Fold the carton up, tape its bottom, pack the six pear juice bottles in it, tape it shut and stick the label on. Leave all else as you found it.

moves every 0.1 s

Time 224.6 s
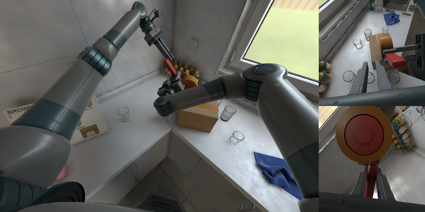C547 R523585394531499595428565524022e580552322 L518571408563574479469500405021e439548349 E512546

R443519516494500485500
R449519515494499485500
R458520512495499487500 L500499498500500500496
R469521509496499488500
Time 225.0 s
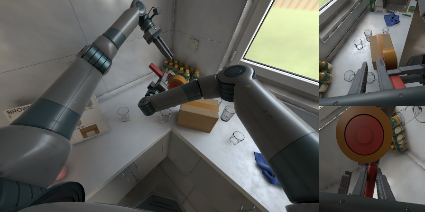C547 R507592399531500595439577520022e562554324 L517569408564574479469500405024e439547349 E512546

R482521504497500489500
R492519501497500492500
R501514498
R508510497499500497500
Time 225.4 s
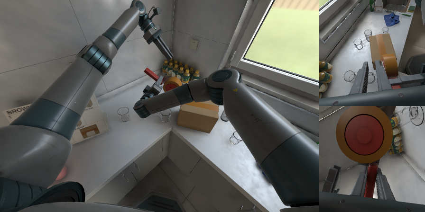C547 R502598401531500595447583517022e555558323 L517569408564574479469500405020e439547349 E512546

R509507496
R508507496
R506511497
R505516498
